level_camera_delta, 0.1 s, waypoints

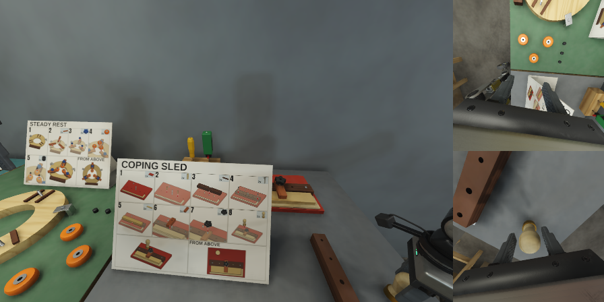R 400 431 151, 0 100 0, 70 0 71, 52. L -427 159 205, 0 100 0, 22 0 98, 58. Base. Head -17 29. Camera 484, 0 48 88, 100 0 0

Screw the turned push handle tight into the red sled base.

R502499501 L500500500500500499500 B500500500 E501500
